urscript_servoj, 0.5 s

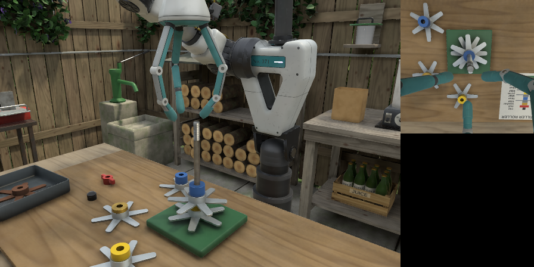R joints 124 7 -90 89 119 -94 18, 522 120 256, 0 0 -100, 42 91 0, 49, tips 0 -31 199, 27 16 200, -27 16 200. Torso joints 292. Base. Camera 873 512 376, -67 -68 -29, -71 70 -1
servoj([2.1659, 0.1224, -1.5708, 1.5542, 2.0742, -1.6425, 0.3169])
rq_move(183)
set_thumb([0.000, -0.031, 0.199])
set_index([0.027, 0.016, 0.200])
set_middle([-0.027, 0.016, 0.200])
set_torso([0.292])
set_base([0.000, 0.000, 0.0000])

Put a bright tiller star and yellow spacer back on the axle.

servoj([2.0487, -0.0041, -1.6406, 1.1575, 1.9542, -1.6683, 0.0337])
set_index([0.027, 0.015, 0.200])
set_middle([-0.027, 0.016, 0.199])
